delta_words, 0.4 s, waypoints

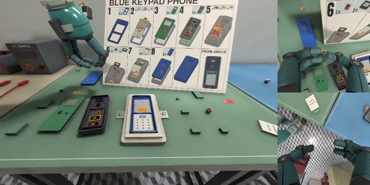R 377 86 41, 3 100 7, 85 -6 52, 46, tips 0 -32 130, 12 31 131, -12 31 131. L -141 107 303, 8 95 31, 96 1 -28, 7, tips 0 13 129, 12 -13 131, -12 -10 129. Base. Head 17 34. Camera 189, 0 56 83, 100 0 0

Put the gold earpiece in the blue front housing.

R right 0 tipaway 0t500500500i500500500m500500500 L right 116 down 28 near 66 tipnear 12 ccw 21 tipright 5 close 7t500497499i500504498m500500500 B500500500
